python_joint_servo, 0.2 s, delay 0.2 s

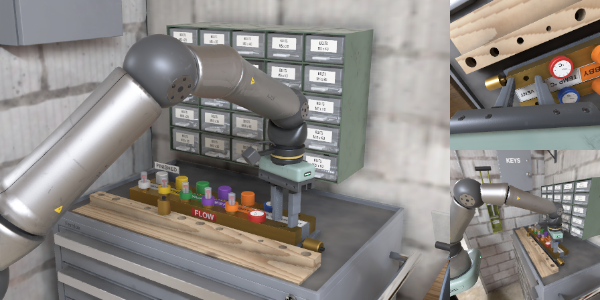R joints 42 42 38 80 -26 67 -163, 606 -193 49, 0 0 -100, 32 95 0, 34. Torso joints 537. Camera -329 -656 493, 81 52 -28, 54 -84 0
arm.servo_j([0.732, 0.734, 0.655, 1.393, -0.462, 1.165, -2.838])
arm.gripper.move(0.034)
torso.move(0.537)

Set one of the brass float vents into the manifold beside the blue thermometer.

arm.servo_j([0.731, 0.733, 0.654, 1.393, -0.461, 1.164, -2.833])
arm.gripper.move(0.024)
